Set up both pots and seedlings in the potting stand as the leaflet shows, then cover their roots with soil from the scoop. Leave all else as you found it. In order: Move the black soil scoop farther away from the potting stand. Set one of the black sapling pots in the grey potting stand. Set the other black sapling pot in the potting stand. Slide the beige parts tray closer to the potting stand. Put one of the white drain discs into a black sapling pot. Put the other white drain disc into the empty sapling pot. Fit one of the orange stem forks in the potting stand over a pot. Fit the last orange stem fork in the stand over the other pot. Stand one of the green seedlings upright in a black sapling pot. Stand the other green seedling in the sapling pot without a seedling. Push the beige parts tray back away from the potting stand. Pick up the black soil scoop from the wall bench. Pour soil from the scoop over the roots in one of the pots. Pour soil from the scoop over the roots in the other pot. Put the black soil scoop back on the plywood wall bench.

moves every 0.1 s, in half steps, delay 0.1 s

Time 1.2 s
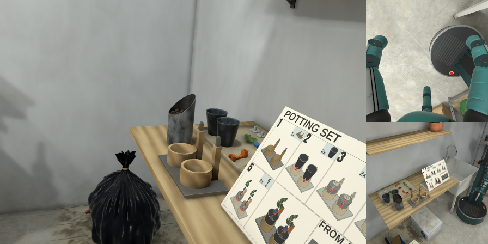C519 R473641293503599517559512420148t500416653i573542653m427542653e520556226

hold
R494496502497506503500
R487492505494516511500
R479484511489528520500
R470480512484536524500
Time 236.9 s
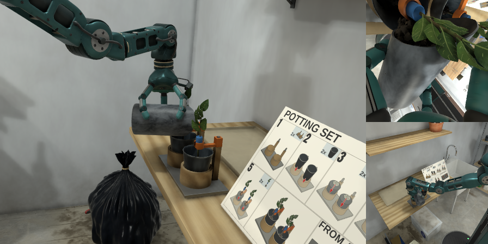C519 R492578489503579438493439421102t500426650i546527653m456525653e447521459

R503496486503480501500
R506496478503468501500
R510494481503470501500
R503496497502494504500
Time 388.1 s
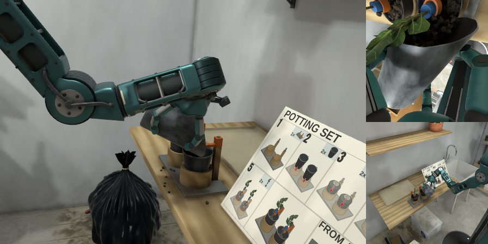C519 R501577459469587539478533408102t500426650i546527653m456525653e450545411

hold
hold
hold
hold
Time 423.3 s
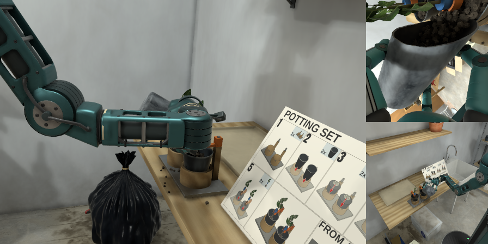C519 R497578460467558575469568434102t500426650i546527653m456526653e445549404

hold
hold
hold
hold
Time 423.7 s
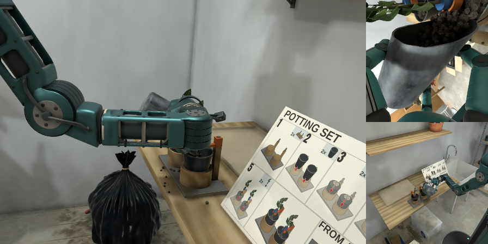C519 R497578460467558575469568434102t500426650i546527653m456526653e445549404

hold
hold
hold
hold
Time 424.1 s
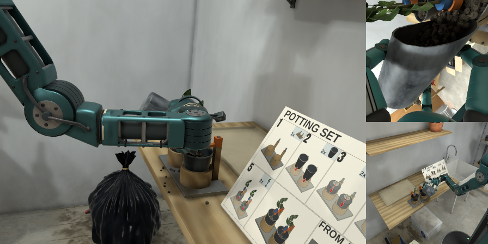C519 R497578460467558575469568434102t500426650i546527653m456526653e445549404

hold
hold
hold
hold
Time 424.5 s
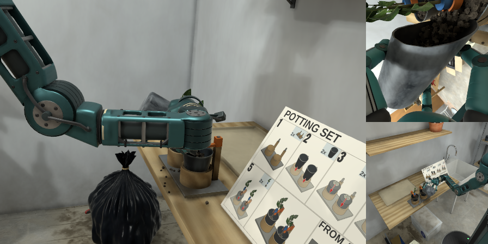C519 R497578460467558575469568434102t500426650i546527653m456526653e445549404

hold
hold
hold
hold
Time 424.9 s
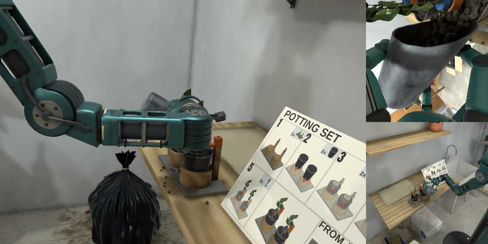C519 R497578460467558575469568434102t500426650i546527653m456526653e445549404

hold
hold
hold
hold
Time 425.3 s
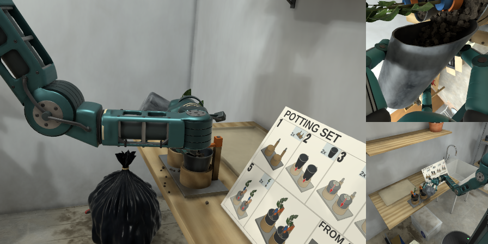C519 R497578460467558575469568434102t500426650i546527653m456526653e445549404

hold
hold
hold
hold
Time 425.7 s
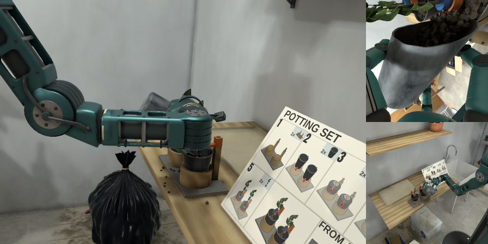C519 R497578460467558575469568434102t500426650i546527653m456526653e445549404

hold
R499502498497498493500
R497504497494496485500
R496506495493496483500
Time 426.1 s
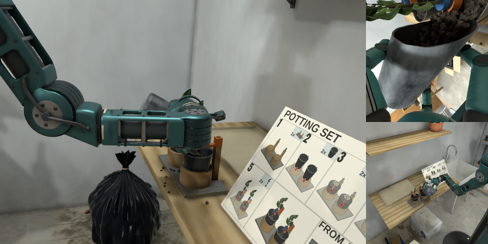C519 R497578460469560573472568432102t500426650i546527653m456526653e444549404

R498506494493496483500
R498506494493496483500
R498506496493496483500
R500508496493498483500
